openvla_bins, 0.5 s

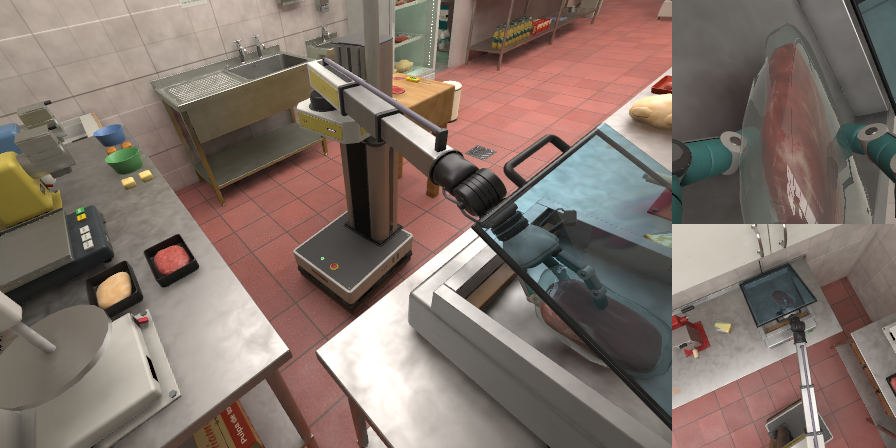R 417 133 553, 59 78 -21, -57 21 -79, 46, tips 0 -22 144, 31 31 150, -24 13 149. Camera 704, -11 -75 -66

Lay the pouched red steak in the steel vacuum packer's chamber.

128 128 128 128 128 128 184 128 91 126 129 119 126 105 145 127
